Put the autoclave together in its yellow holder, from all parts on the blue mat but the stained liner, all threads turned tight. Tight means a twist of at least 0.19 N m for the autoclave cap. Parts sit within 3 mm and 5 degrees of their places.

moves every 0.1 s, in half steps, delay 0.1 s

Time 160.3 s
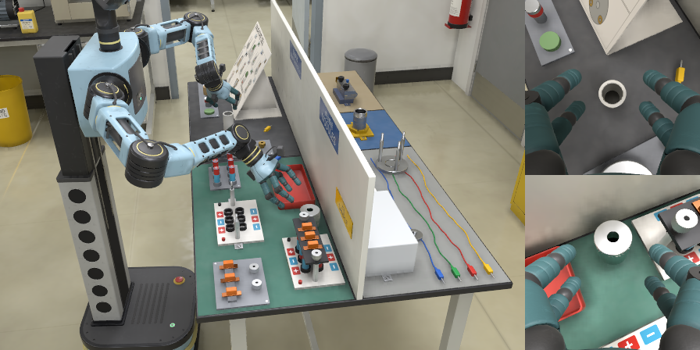C532 R517718574568571480472500404069t519457631i519543631m481543631r481457631e430665529 L465712716520576561595500469058t519537631i519463631m481463631r481537631e437654755

hold
R498498500
hold
L498500502
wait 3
L501512512t500496500i500505500m500505500r500495500e496494504
L507528521e493488508
L508540529
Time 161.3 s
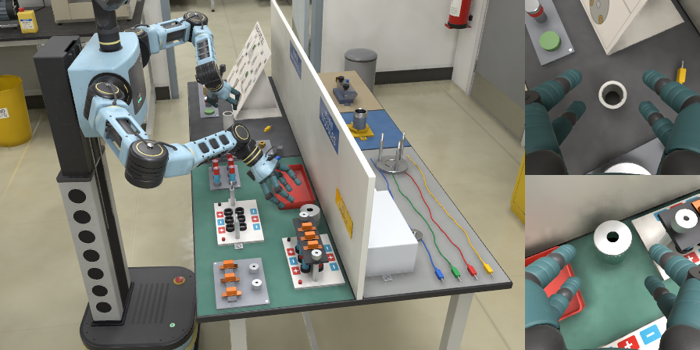C532 R517718574568571480472500404069t519457631i519543631m481543631r481457631e430665529 L466713717520576561595500469055t519535631i519464631m481464631r481536631e436654755

L508546527t500497500i500505500m500505500r500495500
L505542518t500499500i500501500m500501500r500499500
L501534510t500494500i500506500m500506500r500494500
L500522504t500488500i500512500m500512500r500488500
Lt500488500i500512500m500512500r500488500
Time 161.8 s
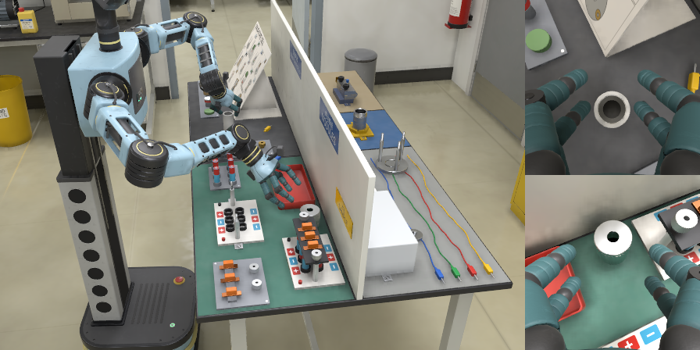C532 R517718574568571480472500404069t519457631i519543631m481543631r481457631e430665529 L467722722520576561595500469040t519528631i519472631m481472631r481528631e435655757

L498504500t500499500i500503500m500503500r500497500
Lt500500499i500504498m500506498r500494498
Lt500498498i500507497m500511496r500489496
Lt500494498i500510497m500514496r500486496
Lm500513496r500487496
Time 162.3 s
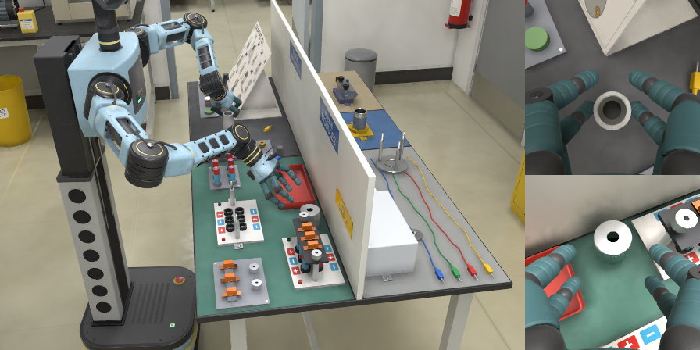C532 R517718574568571480472500404069t519457631i519543631m481543631r481457631e430665529 L467723722520576561595500469025t519522630i519481630m481475631r481525631e435655757

hold
Li500501499
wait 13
R500500500500500502500t500501500i500499500m500498500r500501500
R510504497502502506500t500503500i500496500m500495500r500505500
R525512494505506514500t500507500i500490500m500489500r500511500
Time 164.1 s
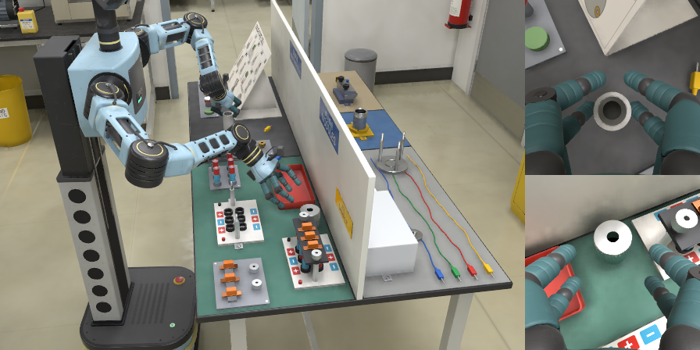C532 R518719574568571480472500404069t519458631i519543631m481542631r481458631e430665529 L467723722520576561595500469016t519518629i519486628m481475631r481525631e435655757

R539520489508508523500t500501500i500499500m500499500r500501500
R549526487510510527500
R547530487508508523500
R539532489507506517500
R529536490503502510500
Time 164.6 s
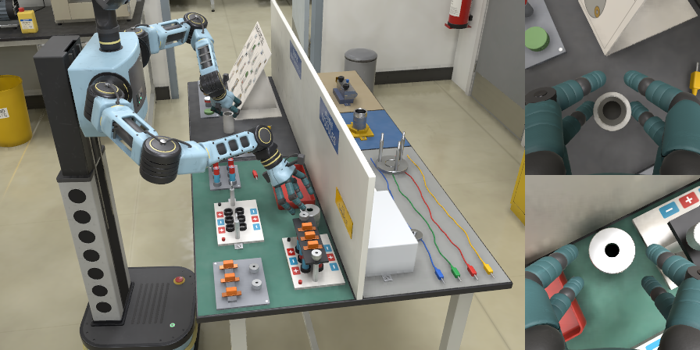C532 R527724572554582481466500406065t519460631i519540631m481540631r481460631e437665534 L467723722520576561595500469016t519518629i519486628m481475631r481525631e435655757

R521536491
R517534493
R513530493t500506500i500494500m500494500r500506500
R508520497t500512500i500488500m500488500r500512500
R502512498t500512500m500488500r500512500
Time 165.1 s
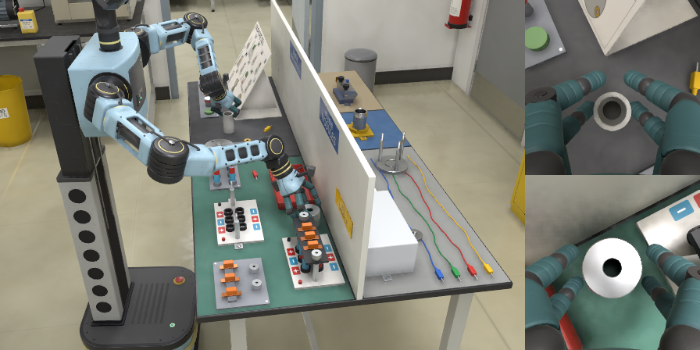C532 R532732570551584481466500406061t519462631i519539631m481538631r481462631e441668539 L467723722520576561595500469016t519518629i519486628m481475631r481525631e435655757

R500504500t500512500i500488500m500488500r500512500
R498502500t500502499i500496499m500496499r500505499
Rt500507498i500487497m500485497r500515497
R498504500t499514496i500477493m500475493r500524493
Rt499516495i500474492m500472492r500527492
Rt499515496
hold
Ri500476493
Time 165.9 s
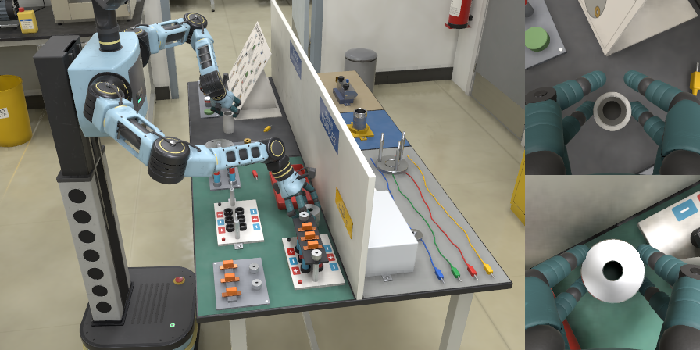C532 R532733570551584481466500406043t519471630i519530631m481531631r481469631e441669539 L467723722520576561595500469016t519518629i519486628m481475631r481525631e435655757

hold
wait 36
R494480500 L500474500500502500500
R488456499 L504450498500506500500
R472428498 L514434499500518500500
R450412498500502500500 L526432498500528500500
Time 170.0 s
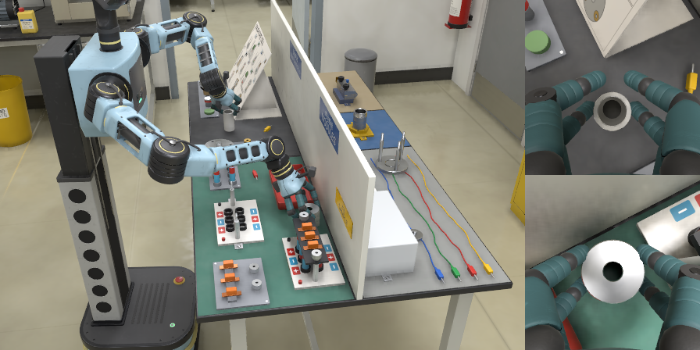C532 R532731570551584481466500406042t519471630i519529631m481531631r481469631e441668538 L468719722521577561595500468016t519518629i519486628m481475631r481525631e434654757

R432402499500500502500 L534436498500536500500
R422400500502500504500 L540438497500542500500
R418402500 L544438497502544500500
R416406500 L544440497502544500500
R418408498500500504500 L544440497500544498500
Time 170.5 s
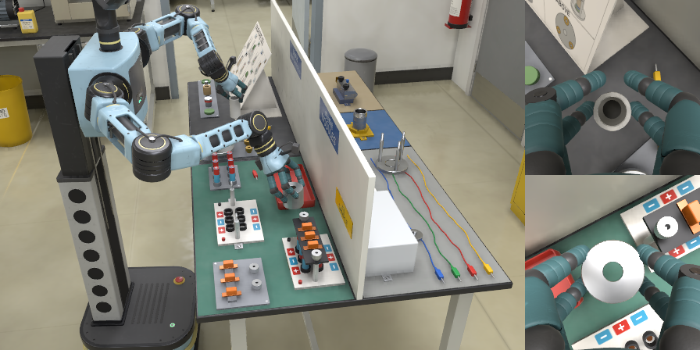C532 R518711569550585482466500406042t519471630i519529631m481531631r481469631e432661529 L476705721536577553583500444016t519518629i519486628m481475631r481525631e428648761

R424412499 L542440497500544498500
R436428499500500504500 L542438497500544498500
R454446501 L542438497500542498500
R474468500 L542440497500542498500
L542444497500540498500
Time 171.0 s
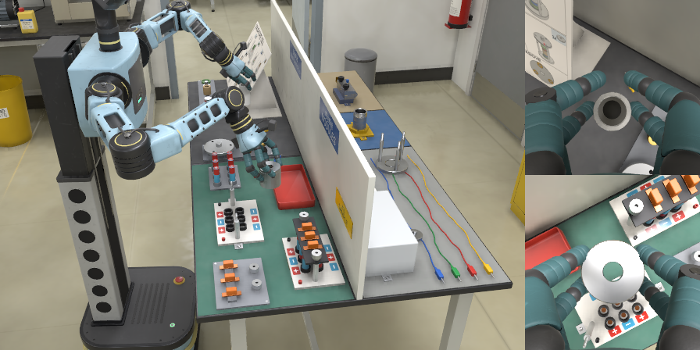C532 R503694569548586482466500406042t519472630i519529631m481531631r481469631e424655524 L487692719551577539560501420016t519518629i519486628m481475631r481525631e421645765

L534454498500532498500
L522466500500524500500
L510480501500514500500
L502490500
Rt500513497
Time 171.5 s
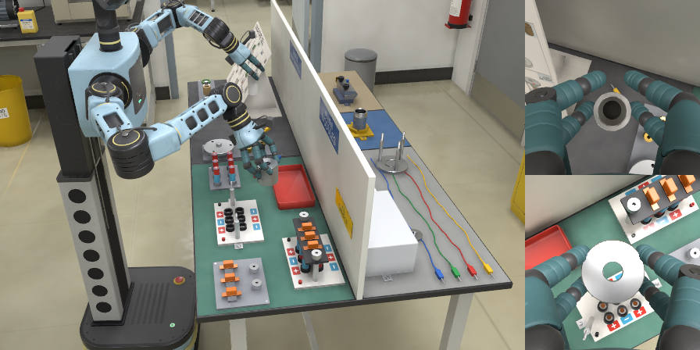C532 R502693569548586482466500406042t519472630i519529631m481531631r481469631e423655524 L494683719559577526540501409016t519518629i519486628m481475631r481525631e417644767

hold
hold
hold
hold
hold
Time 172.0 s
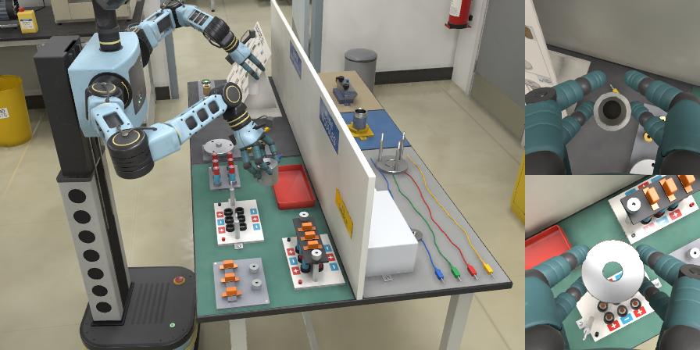C532 R502693569548586482466500406042t519471630i519529631m481531631r481469631e423655524 L494683719559576526540501408016t519518629i519486628m481475631r481525631e417644767

hold
hold
hold
hold
hold
hold
